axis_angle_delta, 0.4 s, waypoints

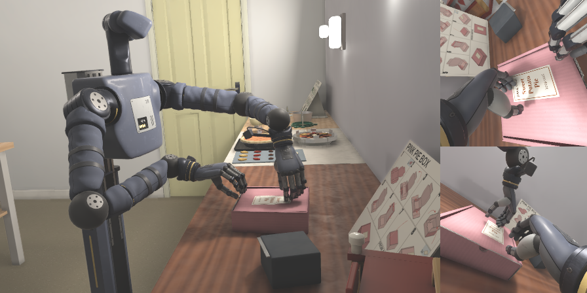R 476 -92 904, 64 7 -76, 76 8 65, 19, tips 15 30 124, 21 63 125, 4 64 125, -12 63 122, -27 66 110. L 599 -19 887, -5 21 -98, -47 86 21, 48, tips 15 -16 125, 21 -81 125, 4 -77 126, -12 -78 122, -28 -80 109. Base. Camera 873 -1203 1298, -37 91 -21, 93 36 -7

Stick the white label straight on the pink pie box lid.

right position: -1.4 -3.0 -4.0; rotation: -0.03 0.06 1.00 8.2; gripper: 1.9; thumb: 0.0 0.0 0.0; index: 0.0 0.0 0.0; middle: 0.0 -0.1 0.0; ring: 0.0 -0.1 0.0; little: 0.0 0.0 0.0
left position: -0.2 0.5 -0.8; rotation: 0.84 0.45 0.29 2.0; thumb: 0.0 0.0 0.0; index: 0.0 -0.1 0.1; ring: 0.0 0.0 0.0; little: 0.0 0.0 0.0
base: 0.0 0.0 0.0
